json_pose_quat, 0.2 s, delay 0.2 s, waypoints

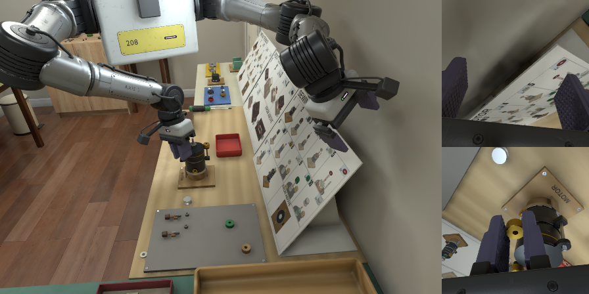R 357 -14 940, 14 10 -99, -84 -51 -17, 18. L 702 253 1131, 11 60 -79, 21 -79 -57, 94. Base. Camera 1088 -167 1415, -79 30 -53, 38 92 -5
{"right": {"position": [0.357, -0.014, 0.940], "rotation": [0.078, -0.869, 0.488, -0.036], "gripper": 0.018}, "left": {"position": [0.702, 0.253, 1.131], "rotation": [0.312, -0.942, -0.085, -0.088], "gripper": 0.094}, "base": [0.000, 0.000, 0.000]}

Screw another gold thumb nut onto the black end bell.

{"right": {"position": [0.299, -0.006, 0.961], "rotation": [0.002, -0.949, 0.314, 0.000], "gripper": 0.000}, "left": {"position": [0.701, 0.254, 1.131]}}
